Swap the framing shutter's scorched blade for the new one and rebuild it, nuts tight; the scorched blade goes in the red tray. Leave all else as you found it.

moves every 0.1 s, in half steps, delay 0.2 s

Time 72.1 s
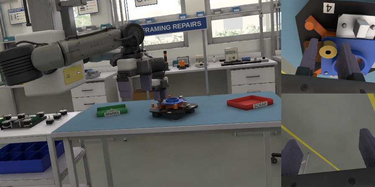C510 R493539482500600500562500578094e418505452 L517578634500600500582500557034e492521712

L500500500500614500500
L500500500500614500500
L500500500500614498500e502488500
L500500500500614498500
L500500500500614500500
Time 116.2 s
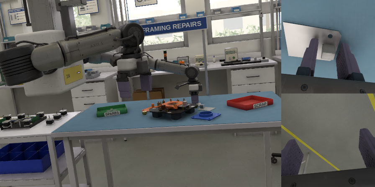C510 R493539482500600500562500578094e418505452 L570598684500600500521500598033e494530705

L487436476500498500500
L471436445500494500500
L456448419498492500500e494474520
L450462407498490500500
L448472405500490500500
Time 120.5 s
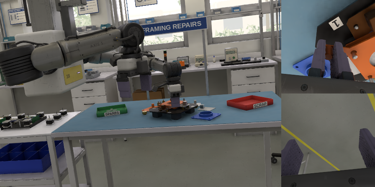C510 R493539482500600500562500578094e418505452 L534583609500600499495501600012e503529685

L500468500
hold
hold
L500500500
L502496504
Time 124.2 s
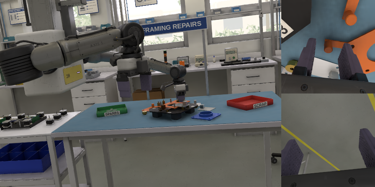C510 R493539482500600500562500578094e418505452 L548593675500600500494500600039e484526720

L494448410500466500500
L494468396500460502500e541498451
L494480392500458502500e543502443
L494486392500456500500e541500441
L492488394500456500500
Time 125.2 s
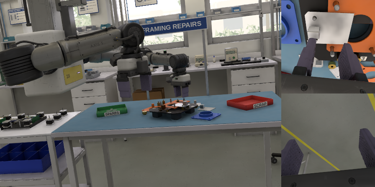C510 R493539482500600500562500578094e418505452 L545575626500600500433500574039e500524697

hold
L500500498
hold
hold
L508512508
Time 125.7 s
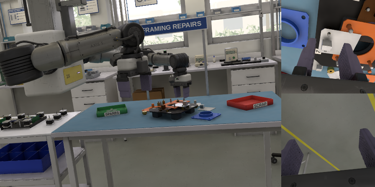C510 R493539482500600500562500578094e418505452 L544574618500600500425500567039e503525689

L516524518
L518536520
L514540516
L506534508
L502524502
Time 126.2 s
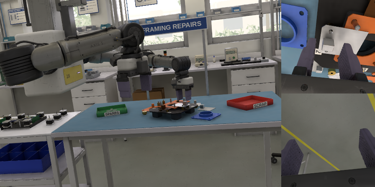C510 R493539483500600500562500578094e418505452 L547580622500600500425500567039e502527690

hold
hold
hold
L500500500500500500460
hold
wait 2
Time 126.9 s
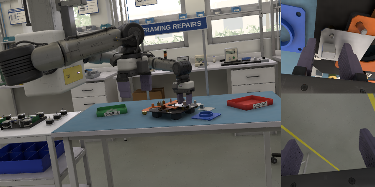C510 R493539482500600500562500578094e418505452 L548584622500600500426500567039e502529689

hold
hold
hold
hold
L500496500e502490502
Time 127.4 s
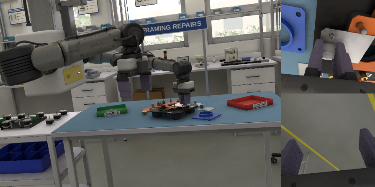C510 R493539482500600500562500578094e418505452 L548584622500600500426500567019e502529689

L500488500
L500478500
L500472500
L500474500
hold
hold
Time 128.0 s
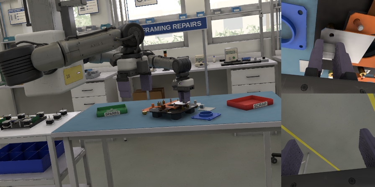C510 R493539482500600500562500578094e418505452 L548580622500600500426500567019e502527690

hold
L484480492
L464462481
L437466467
L415486458
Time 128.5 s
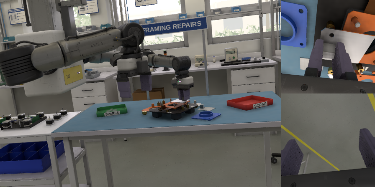C510 R493539482500600500562500578094e418505452 L546577622500600500425500567019e502526690

L401504452
L403516450e500516490
L409534452e500524482
L419552458e498534478
L435574467e494546478
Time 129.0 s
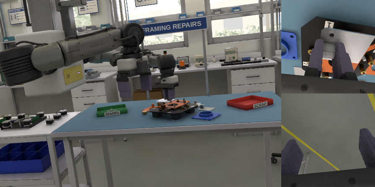C510 R493539482500600500562500578094e418505452 L525574611500600500425500567019e502527690

L456586477e490550482
L476578487e488544490
L492560496498500500500e490530496
L500538500
L500522500
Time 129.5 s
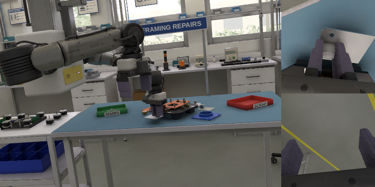C510 R493539482500600500562500578094e418505452 L510593603500600500426500567019e501538684

L500508500
L500502500
hold
hold
L500500500500500500514
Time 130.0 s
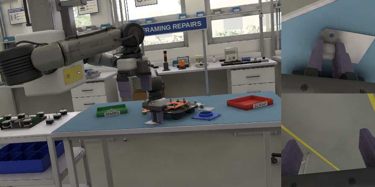C510 R493539482500600500562500578094e418505452 L510598603500600500425500567019e500540684

hold
hold
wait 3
L500488500
L500464500
L498444516500508500500
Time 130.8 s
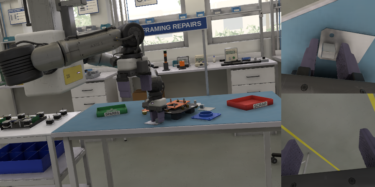C510 R493539482500600500562500578094e418505452 L510598603500600500425500567033e500540684

L489436542500522500500
L481442568500534500500
L476452582500540500500
L474460585500544500500e472456583
L474466585500544500500
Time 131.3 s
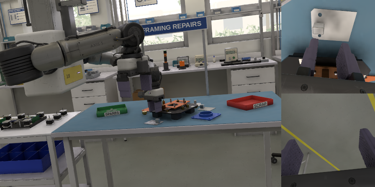C510 R493539482500600500562500578094e418505452 L508585611500600499435500576033e499533692

L478472576502538500500
L483480556502530500500
L491488532500518500500
L498496512
hold
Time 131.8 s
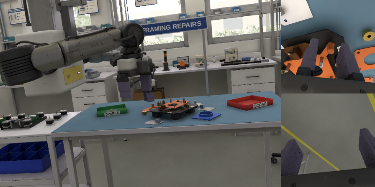C510 R493539483500600500562500578094e418505452 L502577631500600500466500594033e491524712

L500500500
L500500500
L506506502
L520518504
L526530507
L522538506
